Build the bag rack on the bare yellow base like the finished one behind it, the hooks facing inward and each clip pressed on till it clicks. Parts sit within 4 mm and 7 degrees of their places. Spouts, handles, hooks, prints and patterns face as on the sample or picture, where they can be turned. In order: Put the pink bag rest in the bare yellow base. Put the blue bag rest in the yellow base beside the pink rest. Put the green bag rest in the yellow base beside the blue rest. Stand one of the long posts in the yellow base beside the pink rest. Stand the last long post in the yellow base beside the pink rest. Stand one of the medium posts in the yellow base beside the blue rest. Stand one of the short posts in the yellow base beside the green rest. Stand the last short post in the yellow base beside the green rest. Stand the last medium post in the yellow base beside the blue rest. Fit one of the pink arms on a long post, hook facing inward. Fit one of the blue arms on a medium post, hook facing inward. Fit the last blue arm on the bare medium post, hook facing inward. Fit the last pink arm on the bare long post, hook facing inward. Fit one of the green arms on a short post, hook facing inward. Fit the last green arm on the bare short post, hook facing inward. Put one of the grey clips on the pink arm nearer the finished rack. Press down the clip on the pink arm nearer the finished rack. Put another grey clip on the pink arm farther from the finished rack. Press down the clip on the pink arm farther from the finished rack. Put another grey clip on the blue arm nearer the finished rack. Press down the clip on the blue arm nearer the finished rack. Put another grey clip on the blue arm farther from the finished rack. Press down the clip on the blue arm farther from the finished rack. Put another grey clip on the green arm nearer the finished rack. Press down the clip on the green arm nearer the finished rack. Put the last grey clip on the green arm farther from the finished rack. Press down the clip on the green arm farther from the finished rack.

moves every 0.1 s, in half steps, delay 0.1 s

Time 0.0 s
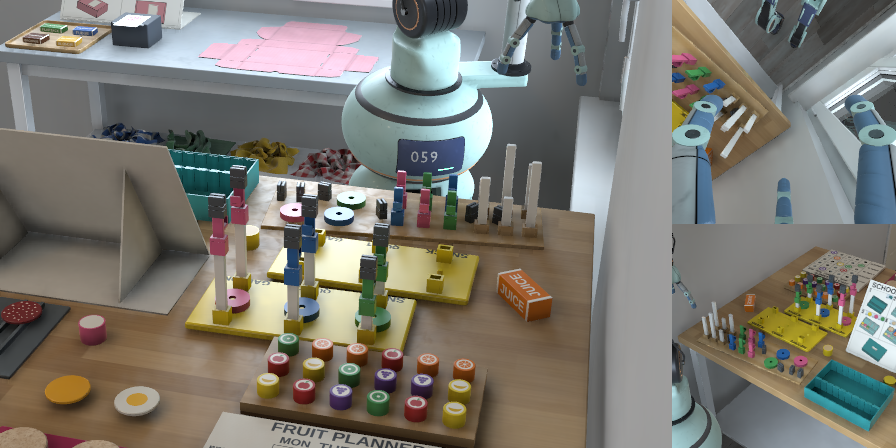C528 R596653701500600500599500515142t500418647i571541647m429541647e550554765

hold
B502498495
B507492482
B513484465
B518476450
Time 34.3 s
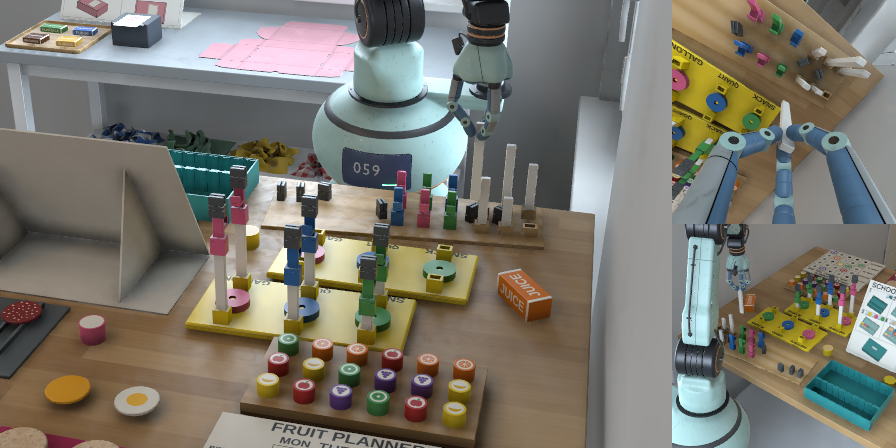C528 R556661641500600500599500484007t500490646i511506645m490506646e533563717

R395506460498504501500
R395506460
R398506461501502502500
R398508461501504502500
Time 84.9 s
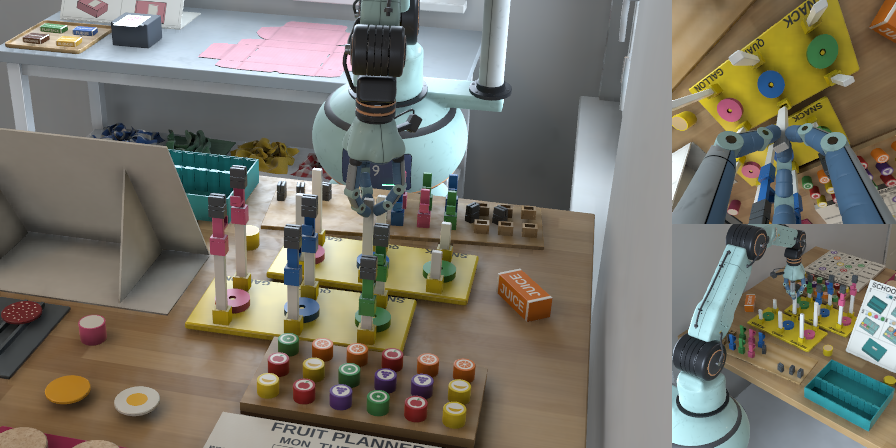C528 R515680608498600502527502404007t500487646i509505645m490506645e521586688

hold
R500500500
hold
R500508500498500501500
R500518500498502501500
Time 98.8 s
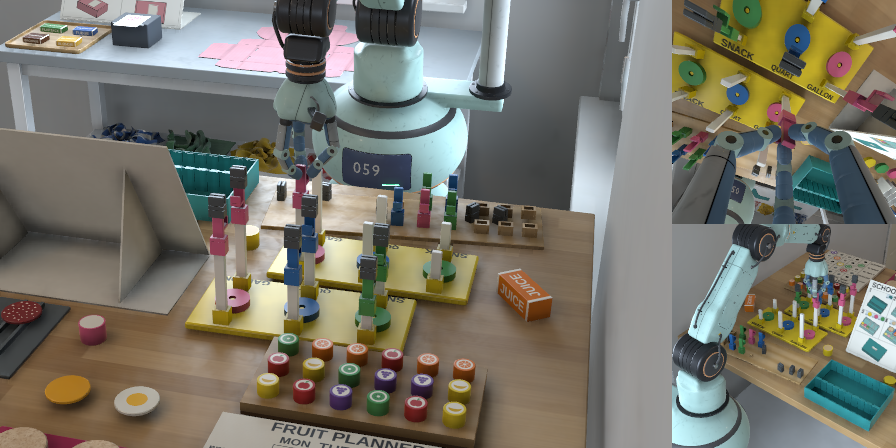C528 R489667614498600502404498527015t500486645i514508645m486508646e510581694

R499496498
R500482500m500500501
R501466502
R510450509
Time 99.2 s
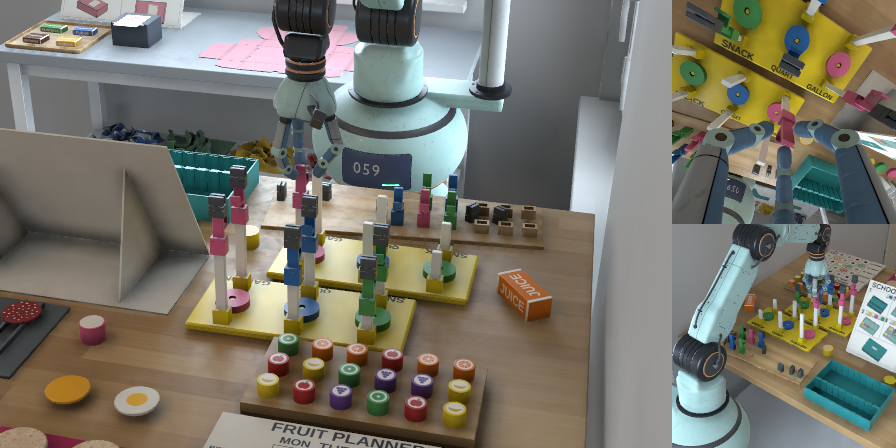C528 R489665614498600502404498527028t500478646i519511646m481511647e510580695

R521442518
R544464542500498500500
R566494562500496500500
R575516570500496500500
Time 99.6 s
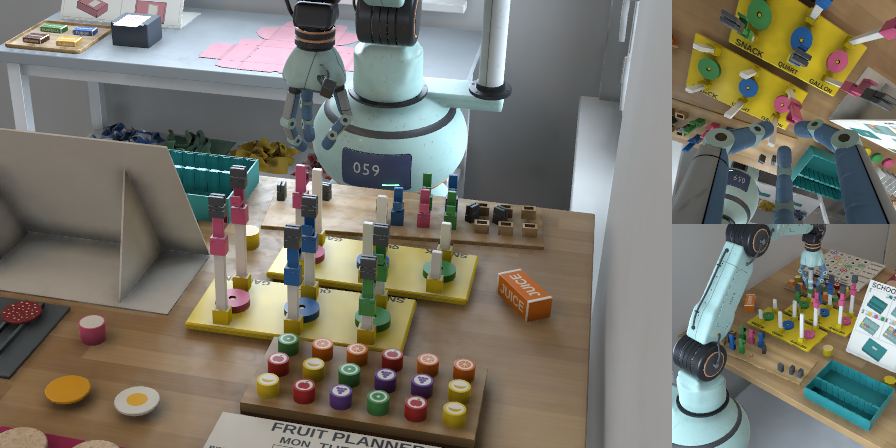C528 R496656621498600501403498526028t500478646i519511646m481511647e515571705

R574530568499494498500
R575538570499494498500
R572538568501494497500
R575538570501494497500
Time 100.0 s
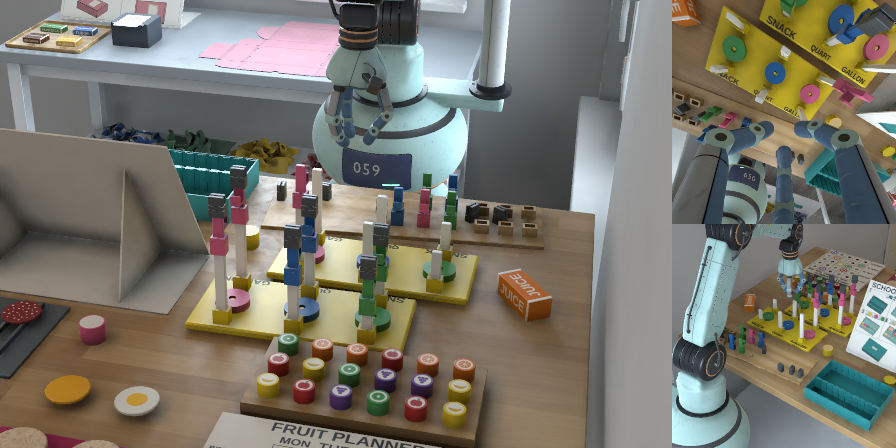C528 R510661634498600500403498523028t500478646i519511646m481511647e520565714

R574536568501494497500
R574536568500494500500
R571538566500494500500
R571538566501494497500
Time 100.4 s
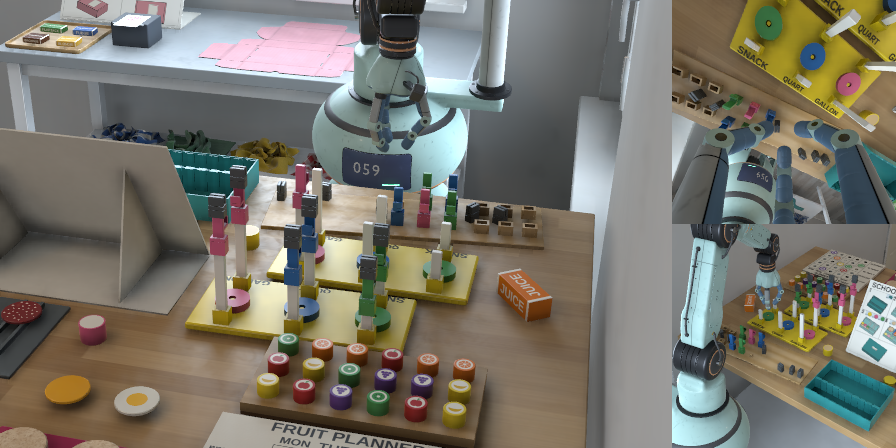C528 R527669649499600500402499518028t500478646i519511646m481511647e525560723

R574538568501494497500
R574538568
R571540566499496498500
R562546559501496497500
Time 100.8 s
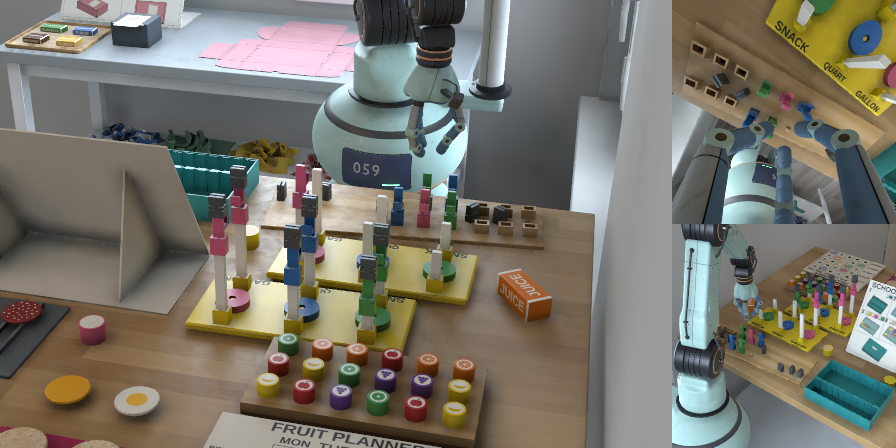C528 R545679666499600500401499514028t500478646i519511646m481511647e529558729

R555550549501498497500
R537544534
R518534517
R506520506
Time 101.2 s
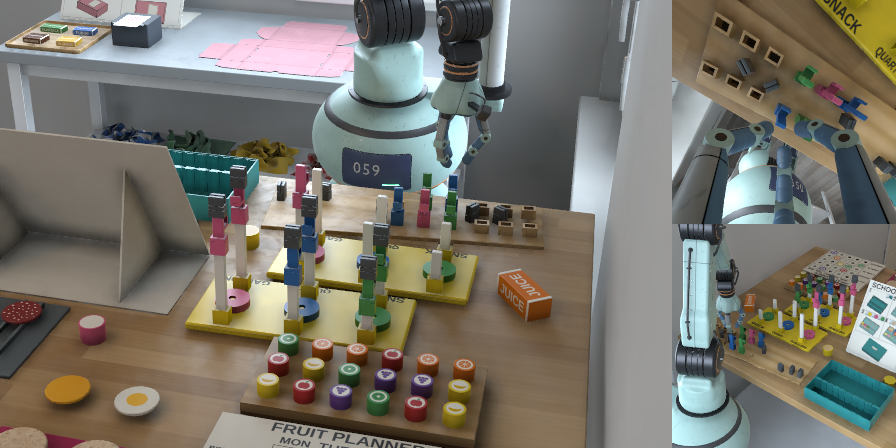C528 R554688675499600500401499512028t500478646i519511646m481511647e532559727

hold
hold
hold
R499514498
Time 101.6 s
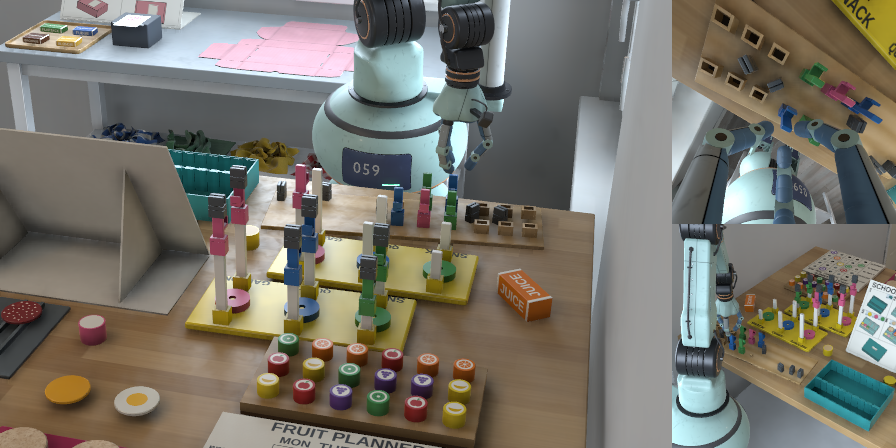C528 R555690676500600500401500512028t500478646i519511646m481511647e532560725

R497530499500502500500
R497534499
R500528500
R500516500
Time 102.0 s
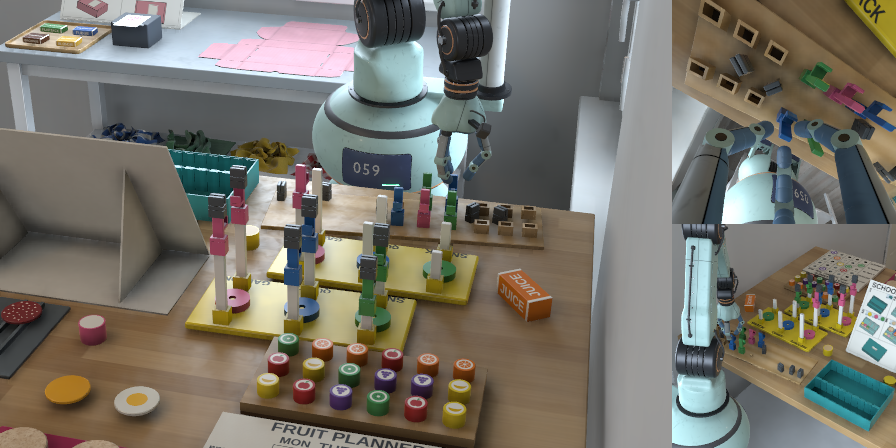C528 R555696675500600500401500513028t500478646i519511646m481511647e534561721

R500504500
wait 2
Rt500511500i490494500m510494500
Rt500503499i497498499m504497498
Rt500503500i497498500m504497500
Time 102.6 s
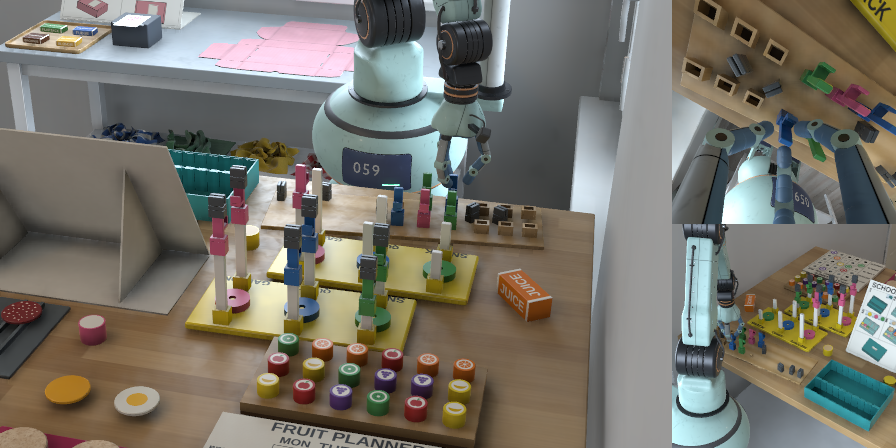C528 R555697675500600500401500513020t500482647i515509647m484509647e534562719

Rt500505500i496497500m505497500
Rt500503501i497498501m503498501
Rt500504500i496498500m504498500
Rt500502499i497498498m504498498
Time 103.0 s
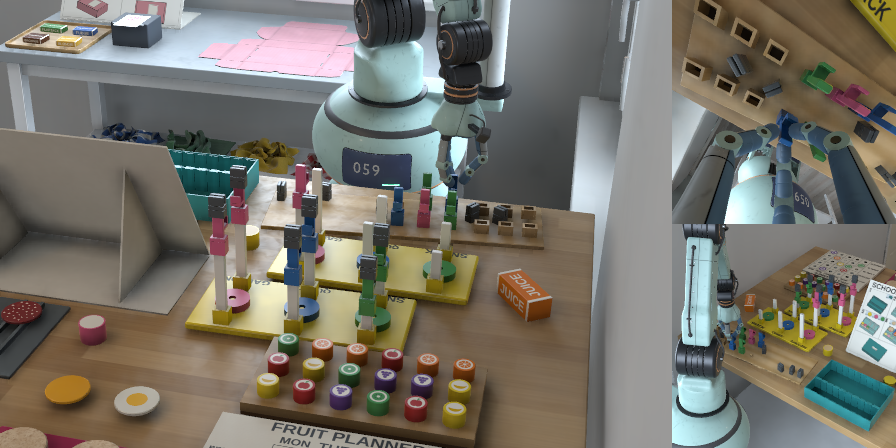C528 R555697675500600500401500513011t500486647i512507647m488507647e534562720

Rt500506497i492496495m509495495
Rt500510495i487493492m513493492
Rt500510495i487493493m514492492
hold
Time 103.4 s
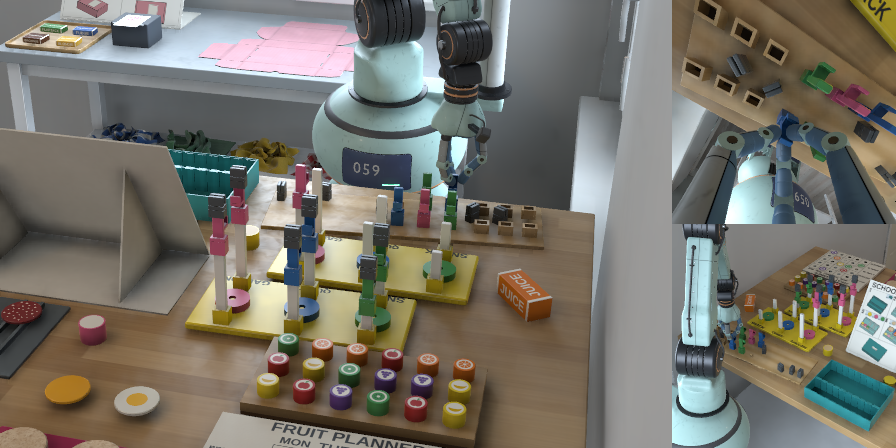C528 R555697675500600500401500513006t500489646i510505645m491505646e534562719

hold
R500484500m513494493
R500464500
R499448498500494500500
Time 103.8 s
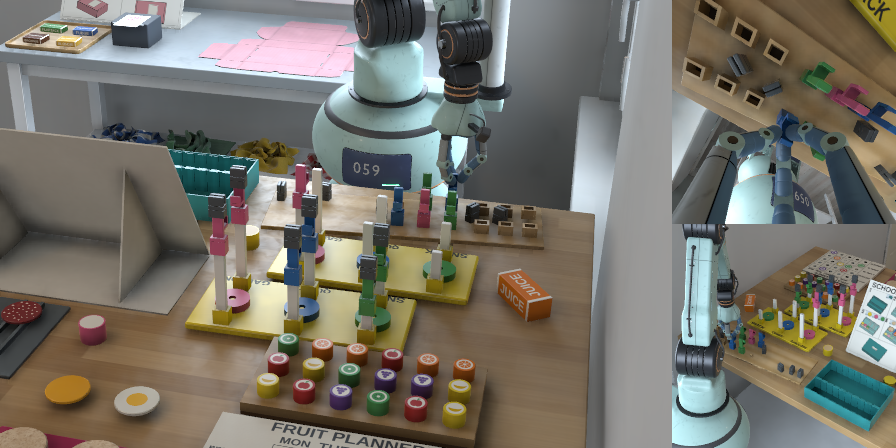C528 R555696675500600500401500513006t500489646i510505646m491505646e534562721

R496440495500488500500
R491436486500474500500
R486438477500460500500
R480444467500442500500
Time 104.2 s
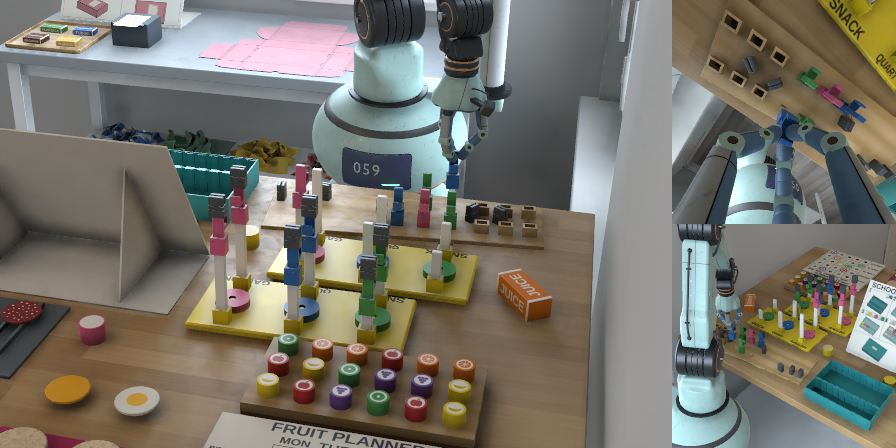C528 R554684674500600500400500503006t500489646i510505646m491505646e530558730

R476454460503428501500
R470464451501422502500
R467472446500418500500
R466478444500416500500
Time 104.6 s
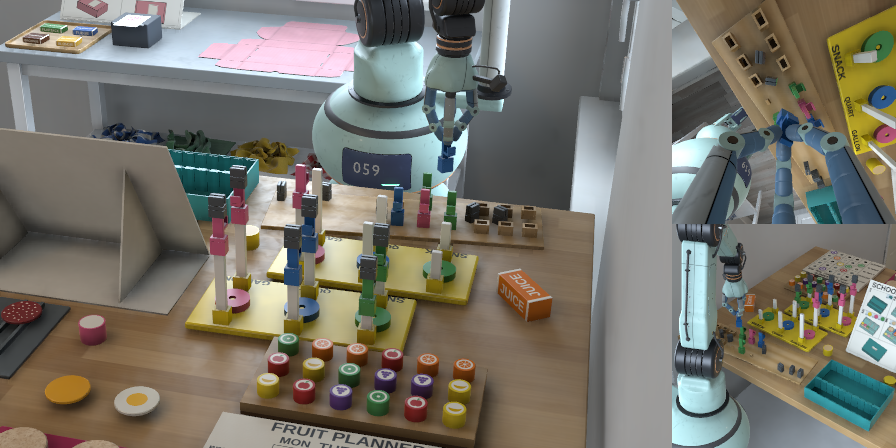C528 R549673665500600500411500454006t500489646i510505646m491505646e528557731

R465482442500416500500
R465486440501416502500
R465486442499416503500
R463486443498414501500
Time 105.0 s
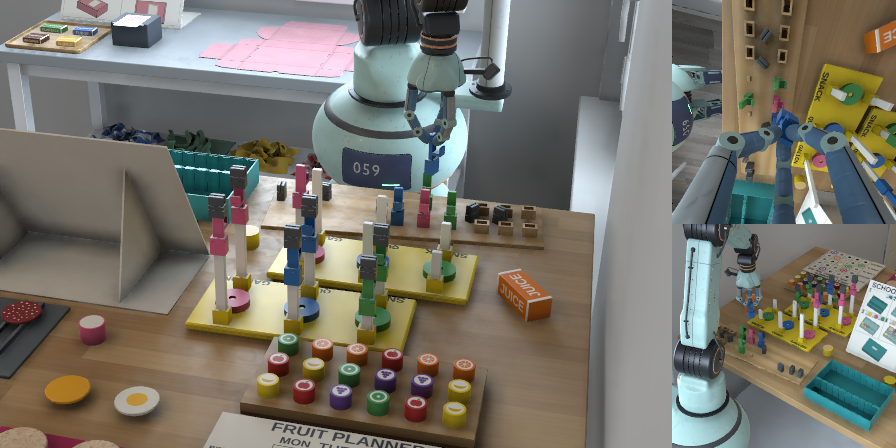C528 R541669653500600501455501411006t500489646i510505646m491505646e528560725

R463486443500418500500
R465486442500418500500
R465486440498414501500
R465486442498416501500
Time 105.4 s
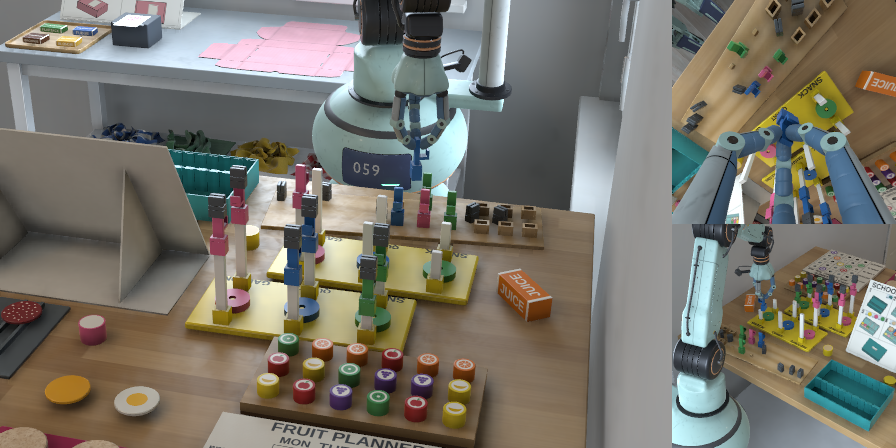C528 R533665640500600501517501401006t500489646i510505646m491505646e526563717

R465486442499416503500
R465486442499416503500
R463486443498418501500i487495493m513494492
R463488443498428501500
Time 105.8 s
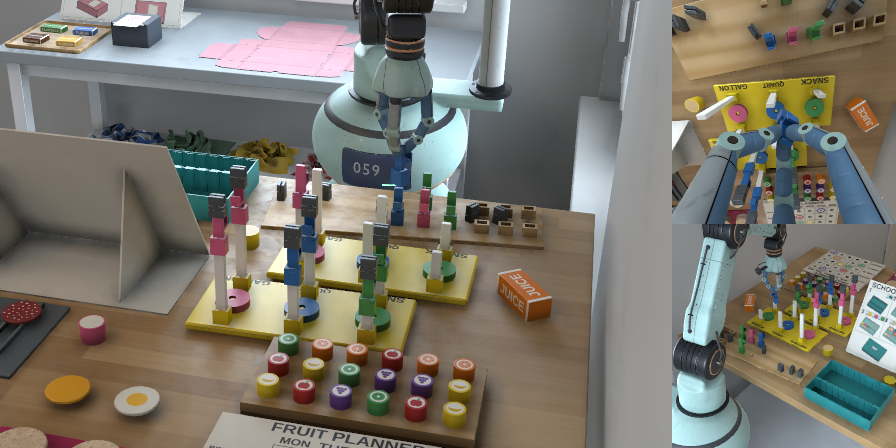C528 R525662627499600500573501431006t500489646i510505646m491505646e525568708

R465490442500440500500
R465496442500454500500
R466504444498470501500
R475516458498486501500
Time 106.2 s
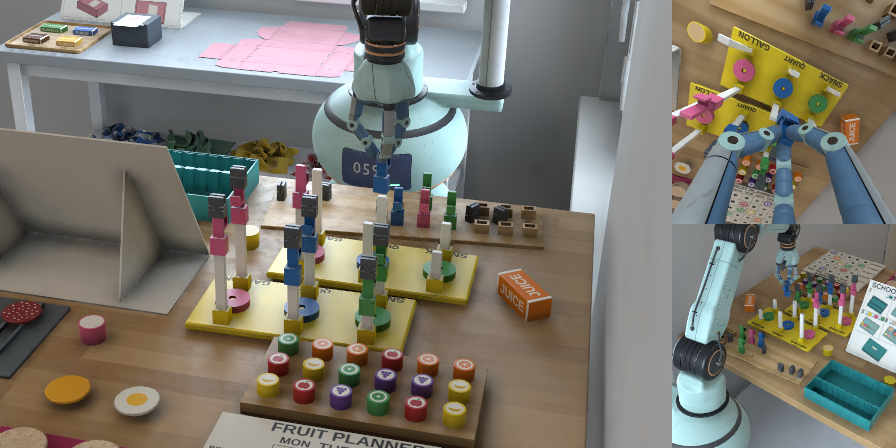C528 R518660614500600500596500471006t500489645i510505646m491505646e522575698

R486522477
R494514489
R499506496499500503500
R500500500
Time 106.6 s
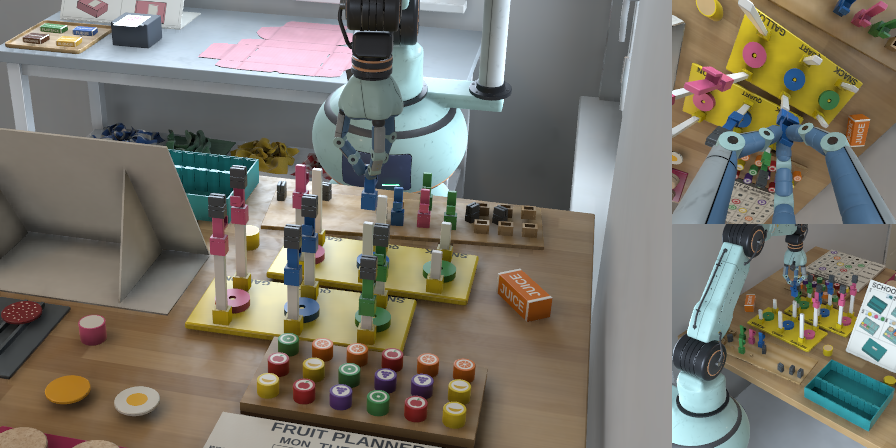C528 R514664608500600500597500477006t500489645i510505646m491505646e520581693

hold
R501502502
R501510502499500498500
R501520502
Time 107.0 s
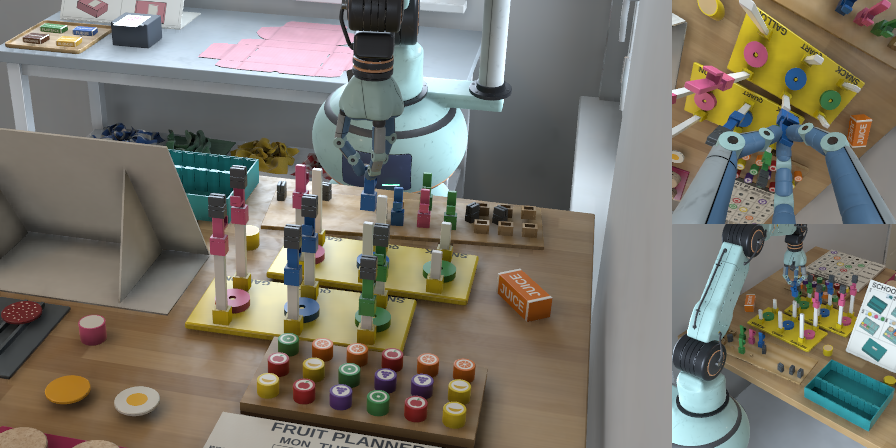C528 R514664608499600499597501477006t500489645i510505646m491505646e520581693

R498524501499500498500
R498522501
R500518500
R500512500
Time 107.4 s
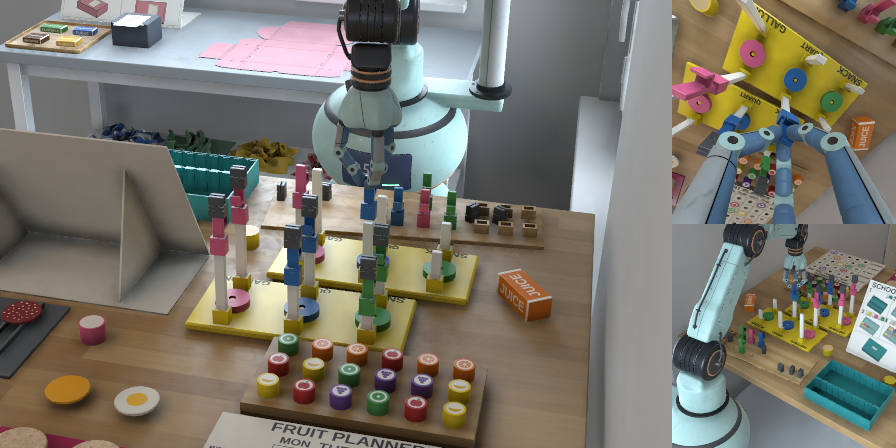C528 R514668608500600499597500477006t500489645i510505646m491505646e520581692

R500510500
R500508500
hold
hold
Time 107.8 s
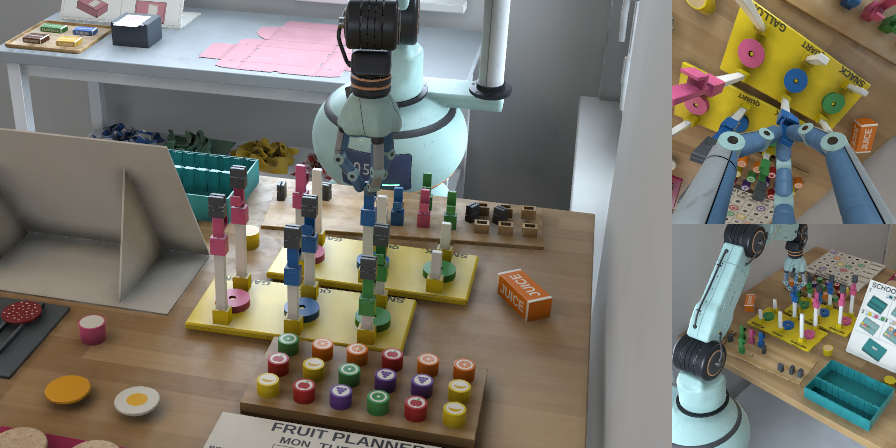C528 R514671608500600499597500477006t500489645i510505646m491505646e520582692

R500510500
R500518500
R500520500
R500522500
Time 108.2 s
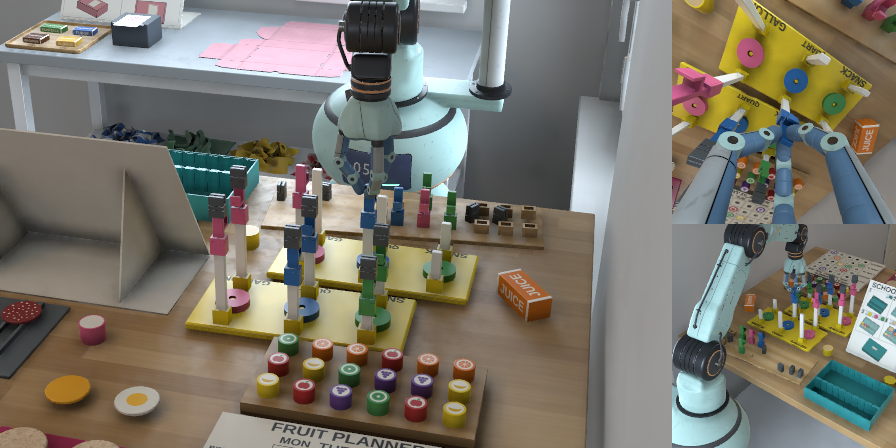C528 R514672608500600499597500477005t500489645i510505646m491505646e520582691

R500522500
R500518500
R500512500
hold
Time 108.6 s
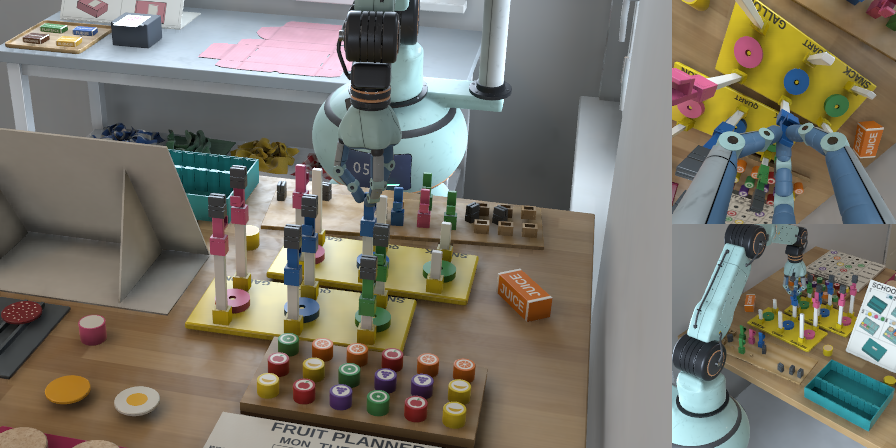C528 R514676608500600499597500477005t500489645i510505646m491505646e520583690

R500506500
hold
Rt500506497i490496495m510496495
R500502500t500502499i497499498m504499498
R500498500t500499500i501501500m499500500
Rt500497500i503502500m497501500
Rt500495500i504502500m496502500
Rt500490500i508505500m491506500
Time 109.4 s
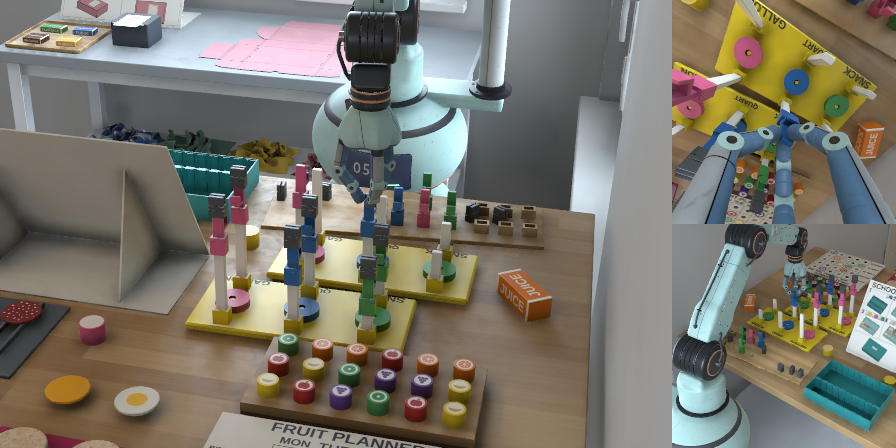C528 R514676608500600499597500477009t500488646i512506646m489506646e520583691

Rt500492501
Ri505503501m495504501
R500496500
R500482500
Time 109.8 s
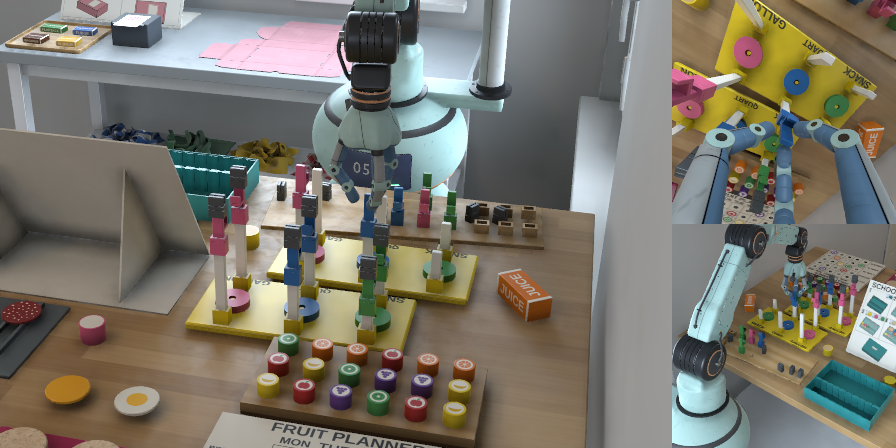C528 R514676608500600499597500477027t500479646i519511646m482511646e520583691

R501466502
R502450512
R507444527
R516470558502496499500
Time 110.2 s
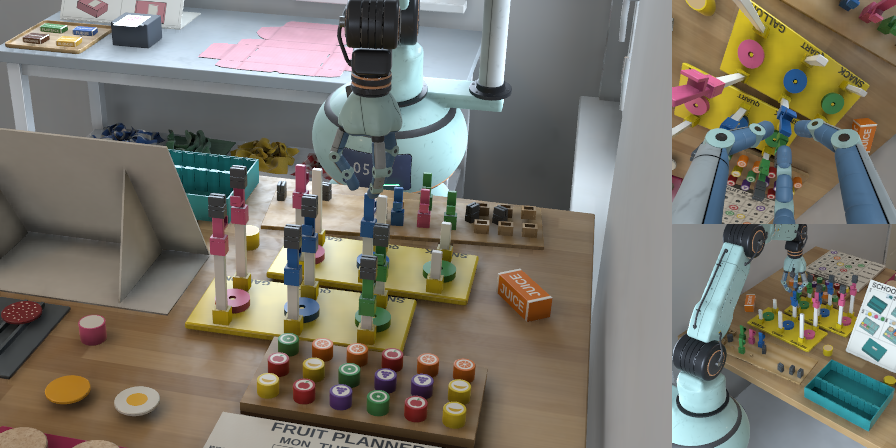C528 R514669609500600499597500477028t500478646i519511647m481511647e520580693

R523502585502494499500
R527524597500494500500
R528536594500494500500
R527544592502494499500
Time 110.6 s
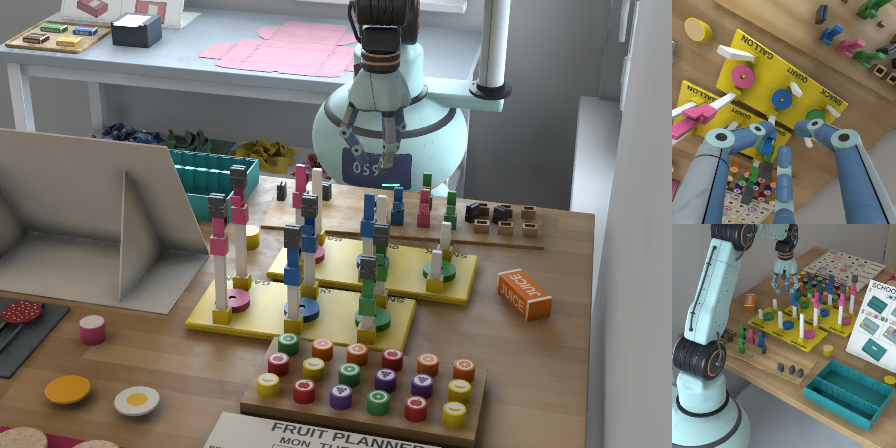C528 R518667625500600499598500480028t500478646i519511647m481511647e522570706

R525546593502494499500
R525546591503494501500
R524546587503494501500
R522552581502494499500
